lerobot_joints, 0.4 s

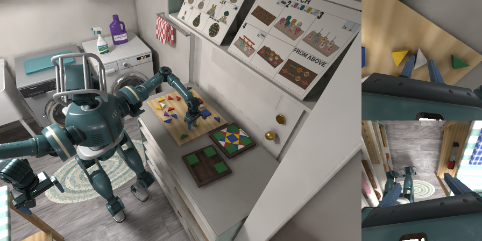R joints 10 120 17 113 -51 101 -152, 307 -370 314, 0 0 -100, 0 -100 0, 110. L joints 87 106 -98 116 -94 81 11, 275 497 32, -1 0 -100, 1 -100 0, 36. Torso joints 367. Base. Camera 912 -261 1099, -49 50 -72, 71 70 0
{"right_j1.pos": 9.7, "right_j2.pos": 120.2, "right_j3.pos": 16.7, "right_j4.pos": 112.6, "right_j5.pos": -51.4, "right_j6.pos": 100.6, "right_j7.pos": -151.8, "right_grip.pos": 100, "left_j1.pos": 87.3, "left_j2.pos": 106.2, "left_j3.pos": -98.1, "left_j4.pos": 116.4, "left_j5.pos": -93.9, "left_j6.pos": 80.6, "left_j7.pos": 10.9, "left_grip.pos": 33, "t1.pos": 367.4, "forward.pos": 0.0, "left.pos": 0.0, "turn_left.pos": 0.0}

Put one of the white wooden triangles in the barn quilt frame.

{"right_j1.pos": 9.6, "right_j2.pos": 120.2, "right_j3.pos": 16.7, "right_j4.pos": 112.6, "right_j5.pos": -51.4, "right_j6.pos": 100.6, "right_j7.pos": -151.8, "right_grip.pos": 100, "left_j1.pos": 87.3, "left_j2.pos": 106.2, "left_j3.pos": -98.1, "left_j4.pos": 116.4, "left_j5.pos": -93.9, "left_j6.pos": 80.7, "left_j7.pos": 10.9, "left_grip.pos": 24, "t1.pos": 367.4, "forward.pos": -0.1, "left.pos": 0.0, "turn_left.pos": 0.0}
